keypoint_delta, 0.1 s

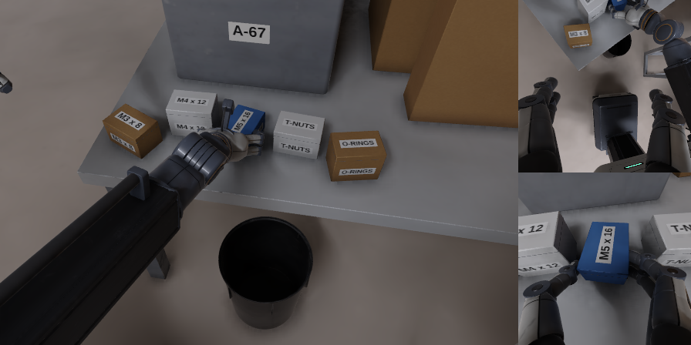R -46 594 569, 18 60 78, 97 2 -23, 61, tips 0 -40 145, 12 39 147, -12 37 146. L -357 319 435, 34 94 5, 65 -20 -74, 126, tips 0 75 145, 12 -74 147, -12 -74 147. Camera 1193, 0 78 62, 100 0 0

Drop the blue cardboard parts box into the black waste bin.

R494480485515500498486500505t500518497i500483498m500486498 L500500499500500501500499501
